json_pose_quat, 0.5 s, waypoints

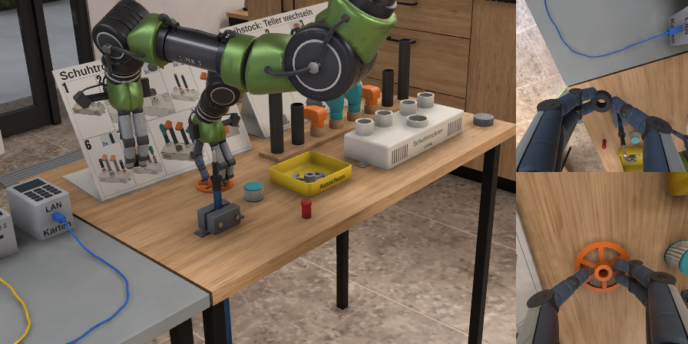R 622 -265 20, -5 3 -100, -86 50 5, 35, tips 0 -27 145, 12 26 146, -12 26 146. L 637 69 206, -5 7 -100, 60 -80 -9, 18, tips 0 19 144, 12 -16 146, -12 -16 146. Base. Camera 90 1125 685, 27 -87 -41, -96 -27 -5
{"right": {"position": [0.622, -0.265, 0.020], "rotation": [0.014, 0.499, -0.866, -0.023], "gripper": 0.035, "thumb": [0.000, -0.027, 0.145], "index": [0.012, 0.026, 0.146], "middle": [-0.012, 0.026, 0.146]}, "left": {"position": [0.637, 0.069, 0.206], "rotation": [0.042, -0.948, -0.316, 0.013], "gripper": 0.018, "thumb": [0.000, 0.019, 0.144], "index": [0.012, -0.016, 0.146], "middle": [-0.012, -0.016, 0.146]}, "base": [0.000, 0.000, 0.000]}

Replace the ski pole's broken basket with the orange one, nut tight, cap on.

{"right": {"rotation": [0.011, 0.502, -0.865, -0.023], "gripper": 0.024, "thumb": [0.000, -0.020, 0.145], "index": [0.012, 0.020, 0.146], "middle": [-0.012, 0.020, 0.146]}, "left": {"gripper": 0.003, "thumb": [0.000, -0.003, 0.135], "index": [0.012, 0.002, 0.138], "middle": [-0.012, 0.007, 0.135]}}
